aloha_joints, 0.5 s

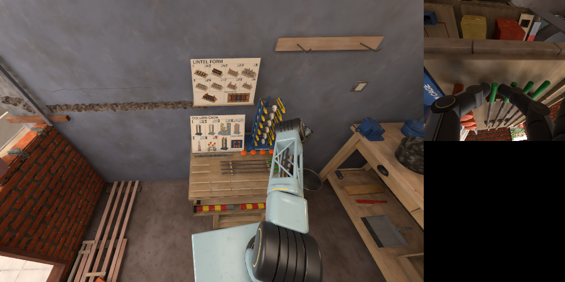R joints 27 89 -33 50 55 81 122, 691 -418 42, -9 50 -86, -99 6 14, 12, tips 0 -19 175, 30 125 157, 0 16 178, -30 125 157. Torso joints 726. Base. Camera 18 190 1077, 67 -11 -74, -16 -99 0
[0.468, 1.548, -0.584, 0.867, 0.963, 1.414, 2.131, 0.08, 0.000, -0.019, 0.175, 0.030, 0.125, 0.157, 0.000, 0.016, 0.178, -0.030, 0.125, 0.157, 0.726, 0.000, 0.000, 0.000]

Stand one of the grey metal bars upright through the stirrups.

[0.467, 1.548, -0.583, 0.866, 0.962, 1.413, 2.131, 0.00, 0.000, -0.003, 0.169, 0.030, 0.121, 0.160, 0.000, -0.010, 0.166, -0.030, 0.121, 0.160, 0.726, 0.000, 0.000, 0.000]
